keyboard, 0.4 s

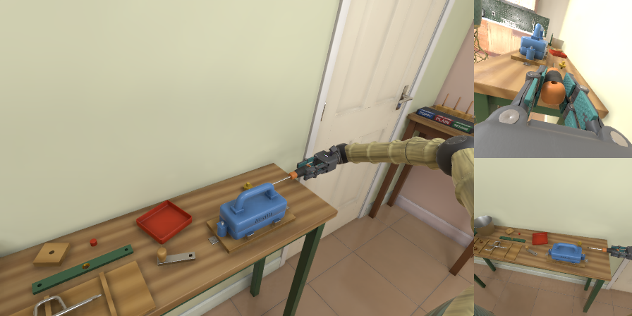R 310 609 901, -83 7 -55, -55 1 84, 32. Base. Camera 1514, 4 53 84, 100 -7 0

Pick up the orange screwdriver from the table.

> d1 r60 s12 i6 l9 x9
